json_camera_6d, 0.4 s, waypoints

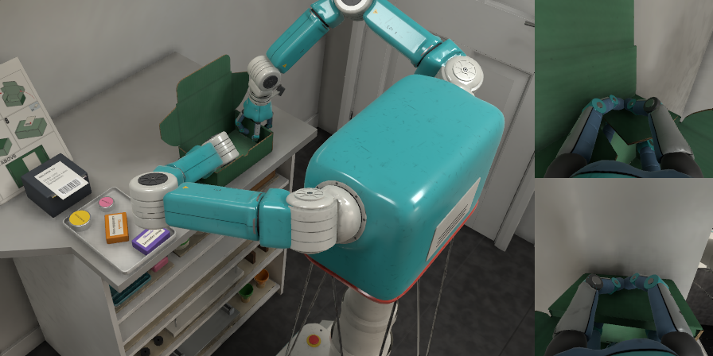R -37 -129 1746, -13 64 76, 5 77 -64, 14, tips 0 -7 119, 7 0 119, 0 21 119, -21 0 119. L -205 -25 1654, -44 19 88, -88 -28 -38, 0, tips 0 8 121, 7 0 121, 0 -6 122, -6 0 122. Base. Camera 1164, 3 -71 -70
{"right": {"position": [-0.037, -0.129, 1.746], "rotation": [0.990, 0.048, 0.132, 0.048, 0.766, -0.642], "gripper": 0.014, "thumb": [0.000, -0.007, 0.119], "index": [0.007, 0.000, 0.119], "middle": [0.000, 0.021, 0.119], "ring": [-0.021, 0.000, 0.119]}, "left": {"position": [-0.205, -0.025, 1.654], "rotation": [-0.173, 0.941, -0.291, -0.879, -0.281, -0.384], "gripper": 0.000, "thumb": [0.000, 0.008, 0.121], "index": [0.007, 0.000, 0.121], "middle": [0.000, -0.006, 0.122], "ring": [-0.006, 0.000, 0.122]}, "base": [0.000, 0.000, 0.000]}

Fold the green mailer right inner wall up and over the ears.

{"right": {"position": [-0.039, -0.130, 1.742], "rotation": [0.990, 0.051, 0.133, 0.048, 0.762, -0.645], "gripper": 0.033, "thumb": [0.000, -0.023, 0.121], "index": [0.023, 0.000, 0.121], "middle": [0.000, 0.031, 0.121], "ring": [-0.031, 0.000, 0.121]}, "left": {"position": [-0.205, -0.017, 1.660], "rotation": [-0.177, 0.940, -0.291, -0.871, -0.288, -0.397], "gripper": 0.000, "thumb": [-0.001, -0.013, 0.105], "index": [-0.025, -0.004, 0.092], "middle": [-0.003, 0.030, 0.084], "ring": [0.032, -0.003, 0.079]}, "base": [0.000, 0.000, 0.000]}
